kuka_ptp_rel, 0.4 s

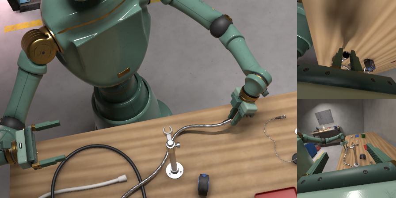R joints 28 45 28 102 -91 110 -79, 426 -348 409, 32 94 -7, 95 -32 3, 110. L joints 52 33 -36 71 -140 108 53, 558 234 72, 0 -48 -88, 93 -31 17, 21. Torso joints 331. Camera 1068 -301 1492, -47 20 -86, 55 83 -11

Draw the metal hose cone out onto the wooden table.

L: PTP_REL {A1 -0.37, A2 -3.80, A3 1.33, A4 -11.81, A5 0.99, A6 -1.35, A7 4.96}
L: GRIP(0.2)
